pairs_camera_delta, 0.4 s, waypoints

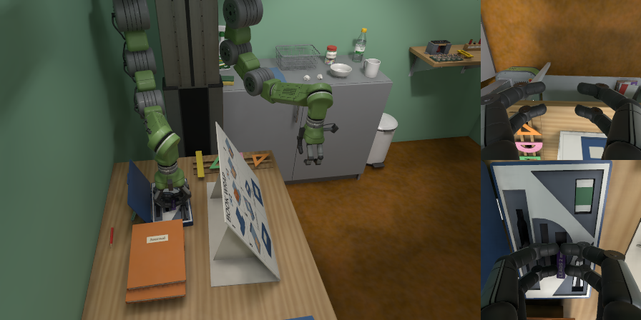R -226 144 1130, -2 78 62, 97 -13 19, 0, tips 18 -10 129, 18 7 128, -18 12 130, -18 -13 130. L 248 -6 1231, -3 78 62, 16 62 -77, 42, tips 18 29 131, 18 -29 131, -18 -29 131, -18 29 130. Base. Camera 1703, 2 -78 -63

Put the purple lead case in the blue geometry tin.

R: position x=+0 y=+2 z=+0 rotation rx=+0.1 ry=-0.1 rz=+0.0 grip=+5 thumb thumb_x=+0 thumb_y=-3 thumb_z=+1 index index_x=+0 index_y=+4 index_z=+2 middle middle_x=+0 middle_y=-1 middle_z=+0 ring ring_x=+0 ring_y=+2 ring_z=-1 | L: position x=+0 y=+0 z=+0 grip=+1 thumb thumb_x=+0 thumb_y=+0 thumb_z=+0 index index_x=+0 index_y=+0 index_z=+0 middle middle_x=+0 middle_y=+0 middle_z=+0 ring ring_x=+0 ring_y=+0 ring_z=+1 | base forward=+0 left=+0 turn_left=+0.0
